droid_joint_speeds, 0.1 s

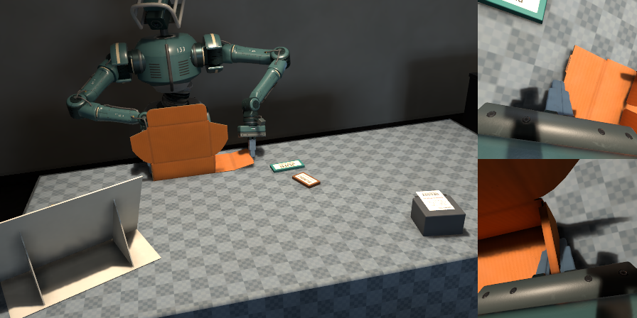R joints 66 36 -90 105 39 -74 78, 500 -124 26, 48 -1 -88, -2 -100 0, 10. L joints 85 64 -114 109 -121 46 -115, 474 292 22, 39 -10 -91, 7 -99 14, 0. Torso joints 343. Base. Camera 2188 -44 853, -89 14 -44, 19 98 -6

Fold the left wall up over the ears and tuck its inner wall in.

[0.00, 0.00, 0.00, 0.00, 0.00, 0.00, 0.00, 0.92, 0.07, 0.18, 0.08, -0.26, 1.44, -0.31, -1.43, 1.00, 0.000, 0.000, 0.000, 0.00]
